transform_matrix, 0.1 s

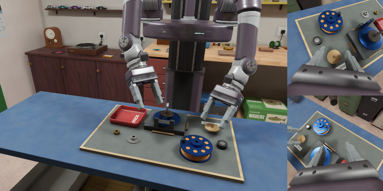R 573 -52 130, 44 46 -77, 73 -68 1, 64. L 504 160 60, 52 -37 -77, -57 -82 1, 65. Base. Camera 1166 93 441, -87 -25 -42, -28 96 1
right matrix: 0.525 0.730 0.438 0.573 0.566 -0.684 0.461 -0.052 0.636 0.006 -0.772 0.130; gripper: 0.064
left matrix: 0.633 -0.575 0.519 0.504 -0.438 -0.818 -0.372 0.160 0.638 0.008 -0.770 0.060; gripper: 0.065
base: 0.000 0.000 0.000

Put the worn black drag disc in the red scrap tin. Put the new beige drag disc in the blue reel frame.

right matrix: 0.486 0.781 0.393 0.533 0.600 -0.625 0.500 -0.024 0.636 -0.007 -0.772 0.136
left matrix: 0.633 -0.574 0.519 0.504 -0.438 -0.819 -0.371 0.160 0.638 0.008 -0.770 0.060
